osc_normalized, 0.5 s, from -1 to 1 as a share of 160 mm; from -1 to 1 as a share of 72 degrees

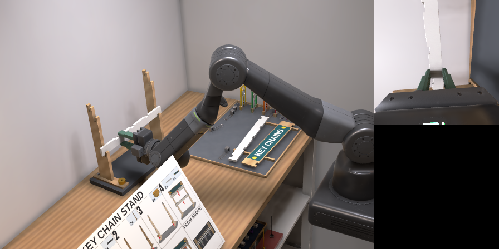R 805 161 148, 99 -12 -2, -2 0 -100, 29. Base. Camera -242 1352 1107, 47 -72 -51, -86 -51 -8

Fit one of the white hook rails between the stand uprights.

[-0.005, 0.004, -0.094, 0.000, 0.000, 0.000, 1.00, 0.000, 0.000, 0.000]
